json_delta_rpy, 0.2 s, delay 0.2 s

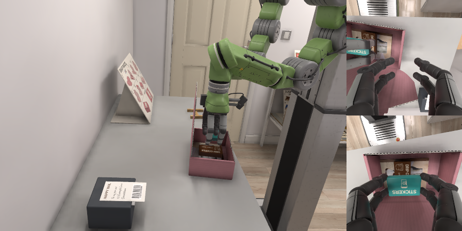R 358 173 105, -1 -1 -100, 13 99 -1, 68, tips 19 -43 146, 18 42 146, -18 42 146, -18 -42 146. L 399 317 170, 0 0 -100, 0 100 0, 41, tips 19 29 147, 18 -29 147, -18 -29 146, -18 29 147. Base. Camera 565 1025 543, -5 -92 -40, -100 3 6

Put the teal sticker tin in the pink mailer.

{"right": {"position": {"x": 0.2, "y": -1.7, "z": -11.5}, "rotation": {"roll": 0.2, "pitch": -0.3, "yaw": 0.5}, "grip": 0.42}}
